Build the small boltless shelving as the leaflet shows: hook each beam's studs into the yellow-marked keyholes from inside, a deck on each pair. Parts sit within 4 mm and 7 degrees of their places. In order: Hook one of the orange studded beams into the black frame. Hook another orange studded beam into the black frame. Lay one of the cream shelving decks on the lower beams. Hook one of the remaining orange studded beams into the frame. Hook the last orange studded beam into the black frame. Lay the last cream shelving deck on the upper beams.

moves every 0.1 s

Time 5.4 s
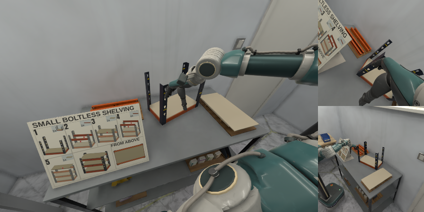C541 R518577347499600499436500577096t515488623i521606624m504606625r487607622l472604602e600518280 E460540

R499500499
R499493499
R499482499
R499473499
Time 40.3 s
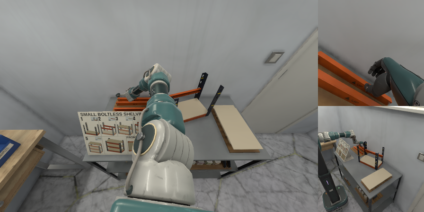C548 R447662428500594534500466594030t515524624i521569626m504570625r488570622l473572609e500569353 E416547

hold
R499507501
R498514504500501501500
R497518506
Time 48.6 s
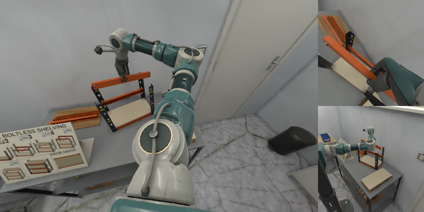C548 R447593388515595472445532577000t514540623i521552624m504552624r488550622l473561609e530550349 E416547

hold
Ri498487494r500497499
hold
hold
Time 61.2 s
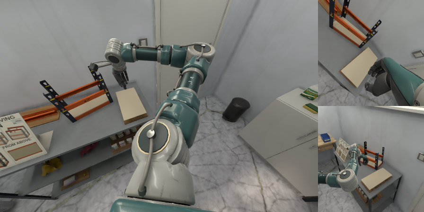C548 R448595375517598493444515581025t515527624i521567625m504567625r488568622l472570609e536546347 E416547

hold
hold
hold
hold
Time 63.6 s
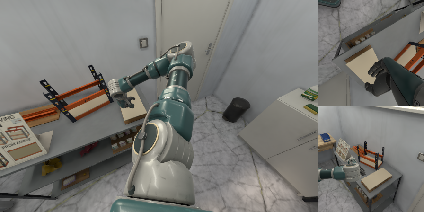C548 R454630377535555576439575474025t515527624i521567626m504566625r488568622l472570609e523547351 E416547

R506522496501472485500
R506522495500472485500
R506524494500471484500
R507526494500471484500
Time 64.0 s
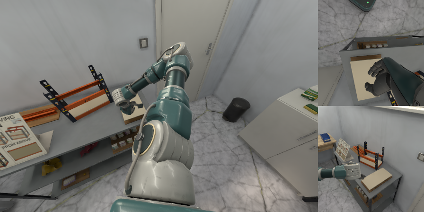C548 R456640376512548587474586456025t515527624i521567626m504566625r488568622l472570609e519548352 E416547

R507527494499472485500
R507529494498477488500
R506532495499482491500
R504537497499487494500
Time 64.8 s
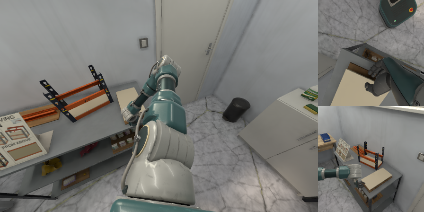C548 R457669373485550585515587452025t515527624i521567626m504566625r488568622l472570609e509561354 E416547

R501512498
R501506498
hold
hold
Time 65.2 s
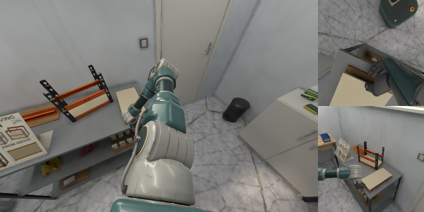C548 R458673373485550585515586452025t515527624i521567626m504566625r488568622l472570609e507563354 E416547

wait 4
R501499500
hold
hold
hold
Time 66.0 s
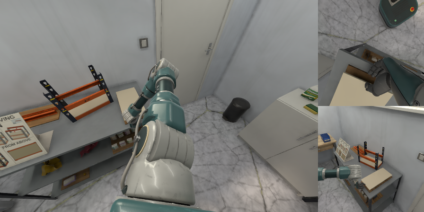C548 R458673373485550585515586452025t515527624i521567626m504566625r488568622l472570609e507563354 E416547

R495499504
R490499510500501500500
R489500514
R491499516
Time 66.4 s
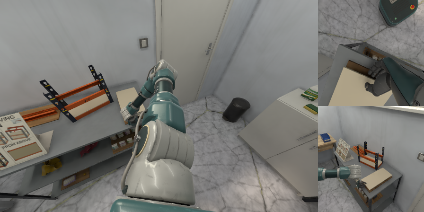C548 R454673378486550585514586452025t515527624i521567626m504566625r488568622l472570609e506565354 E416547

R493499516
R495499513
R497499507
hold
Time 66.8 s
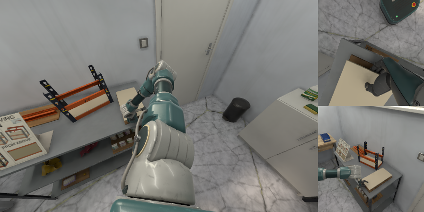C548 R452673383486550585514586452025t515527624i521567626m504566625r488568622l472570609e505566354 E416547

hold
Rt500502500i500495499m500497500r500497500l500497500
Rt500504500i500493499m500495500r500495500l500495500
Rm500495500r500495500l500495500
Rt500504500i500496500m500495500r500495500l501500500
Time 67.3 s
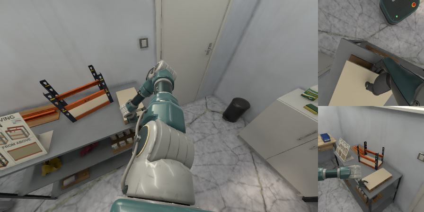C548 R452673383486550585514586452017t515530624i521561625m504562625r488563622l472566609e505566354 E416547

Rt500503500i500496500m500495500r500495500
Rt500503500i501500500m500495500r500495500
Rt500504500i500501500m500495500r500495500
Rt500504500m500495500r500495500
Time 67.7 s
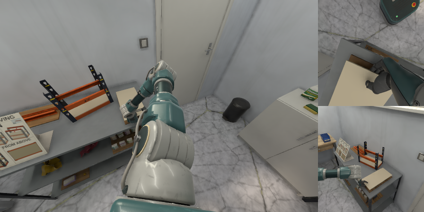C548 R452673383486550585514586452010t515534624i521560625m504557626r488558622l473567609e505566354 E416547

Rt500504500m500500499r500499500
Rt500504500
Rt500505498i500497499m500496498r500498499
Rt502518493i500489496m500491497r500496498
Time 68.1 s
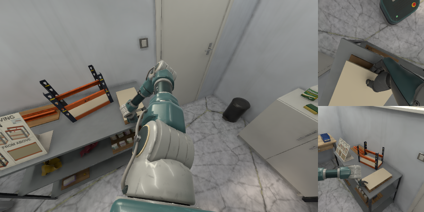C548 R452673383486550585514586452007t515537624i521560625m504557625r488558622l473567609e505566354 E416547

Rt504529485i499483493m501487495r501494498l500499500
Rt504531484i499484494r501494498
R501498498m501488494r501494498
R503495495t504529485i500485494l500499500
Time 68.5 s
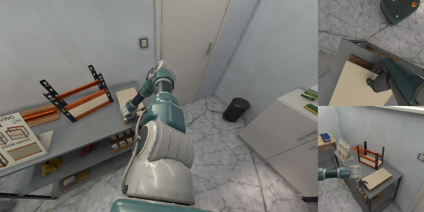C548 R452673383486550586515587452001t515540623i520557624m505555626r488556622l473566609e505566354 E416547

R504491492501500501500
R504490492506500501500l500499500
R503491494510500501500
R502491495514500502500t504530485i499485494m500486494r500494497l500499500
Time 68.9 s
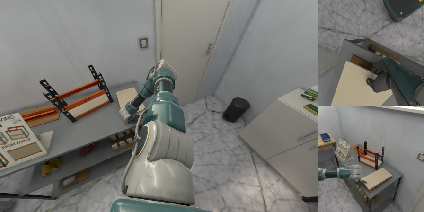C548 R453669381485540590514591462000t515540623i521556624m504555626r488556622l473565609e506564354 E416547

R502491495517499502500
R501491495518498503500
R500492495519498503500
R501493497519498503500t504530484r501497499l500499500
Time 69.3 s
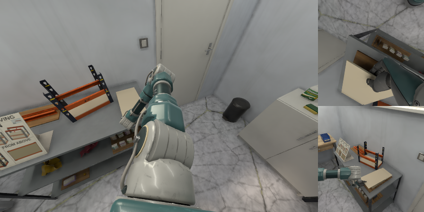C548 R453664380482514597511599488000t515540623i519555624m502554626r487553620l473564609e504569353 E416547

R501494497519498503500
R501494498520498503500e487519496
R501495498520499503500
R500494499519499503500t504532483i501488495m503488493r500499500l500499500
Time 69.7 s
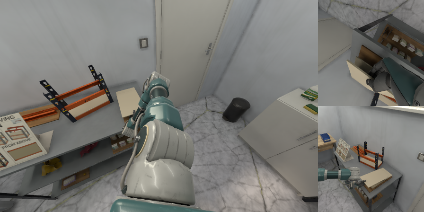C548 R453661379480485597506598516000t516538624i519554624m502553625r488552620l473563609e499577352 E416547

R501493499517498502500
R501488499513498502500
R501486499508499502500t502532483i499489496m499486493l500499500
R501489499505500501500
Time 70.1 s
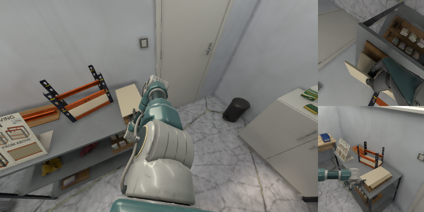C548 R453657379478471593504595531001t516539624i521554624m506555626r488553621l472562609e498581351 E416547

hold
hold
hold
R501486499502500502500
R501472499
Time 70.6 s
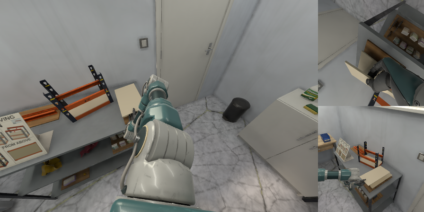C548 R453654379478470593504595532001t516538624i520554624m506555626r488553621l472562609e498579351 E416547

R501459499502500502500
R501451499501500502500
R501443499501500503500
R501439499502500503500
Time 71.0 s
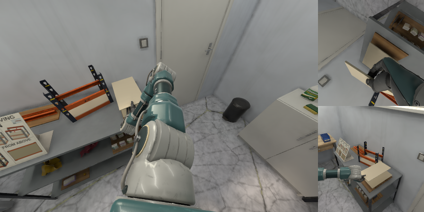C548 R453634379479470593502595531001t516539624i520554624m506555626r488553621l472562609e506565354 E416547

R500436499502500503500t502532483i500489495m499485492l500499500
R499436499502500503500
R496442500502497503500e528470494
R493450501502493503500
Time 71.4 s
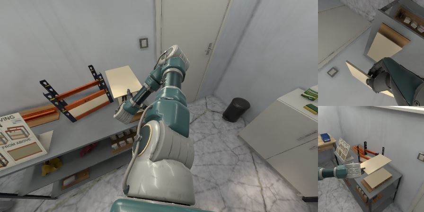C548 R452607379478469592498595531001t516539624i521555624m502554625r488553621l472561609e518549352 E416547

R488461501502488502500
R483470502502484501500
R479478504501480501500
R476482505501477501500
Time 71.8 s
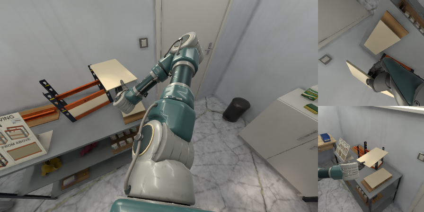C548 R444593381458469585490595530001t516539624i521555624m502554625r488553621l472561609e528538348 E416547

R476484504502476501500e519483490
R476484504502476501500
R476485504501476501500
R475486504500475501500
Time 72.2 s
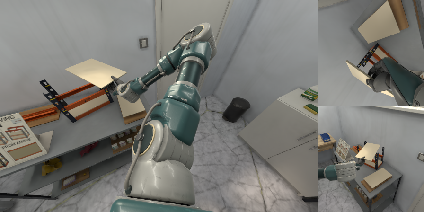C548 R432587382431468565480595525001t516539624i521555624m502554625r488553621l472561609e534532344 E416547

R475485505500475501500
R476485505501476501500
R476485505501476501500t501532483i499490496m503485492l500499500
R476486504500476501500
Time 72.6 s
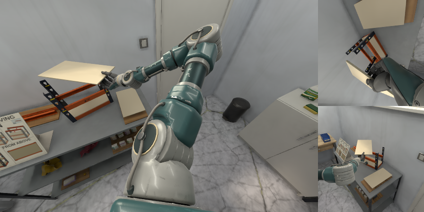C548 R420581383412467536472594517001t515539624i521555624m502554625r488553621l472561609e539534343 E416547

R478488504500477501500
R478488504500479501500i499489496m504484492r500500501e498554510
R476487504500478501500e486547512
R474484503500477501500e475536514
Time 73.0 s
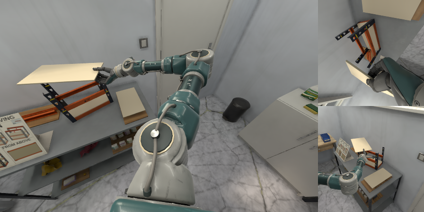C548 R410576385405468505469595506001t515539624i520555624m507555626r488554622l472560609e538553346 E416547

R474483503500476501500i500489496m499483491r500496499l500499500
R476483503499476502500
R478483502499478503500
R481484502499481503500m505483490
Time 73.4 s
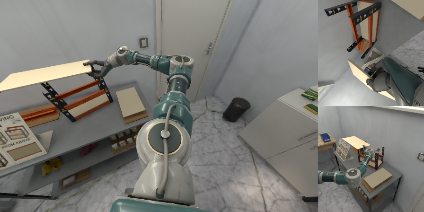C548 R400569386409468472469595495001t515539623i520556625m501554625r487552622l472559609e522558352 E416547

R485487501500485502500
R490490500500490502500
R496494499499495502500
hold
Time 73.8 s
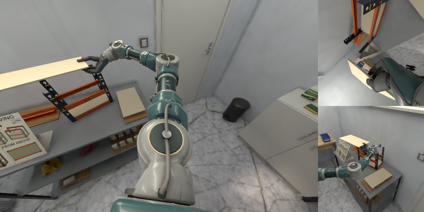C548 R396566386415468458469595490001t515539623i521556625m502554625r487552622l472559609e510557354 E416547

R502498498498499501500
R501498498
hold
hold
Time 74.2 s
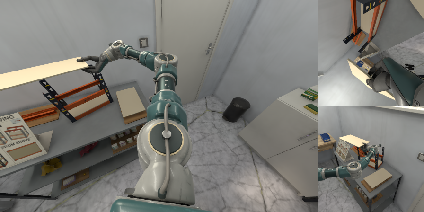C548 R395566386416468457469595489001t515539623i521556625m502554625r487552622l472559609e508557354 E416547

hold
hold
hold
Rt500531484i499487495m504483490l501499500
R502498497
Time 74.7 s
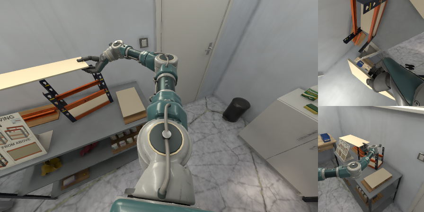C548 R395566386416468457469595489001t515539623i520556625m501554625r487552622l473558609e508557354 E416547

hold
R502497497
Rt500531483m504482489
hold
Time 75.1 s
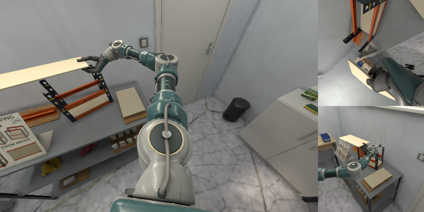C548 R396566386416468457469595489001t515539623i520556625m502554625r487552622l473558609e509557354 E416547

hold
B501498500
B502494501
B504488502
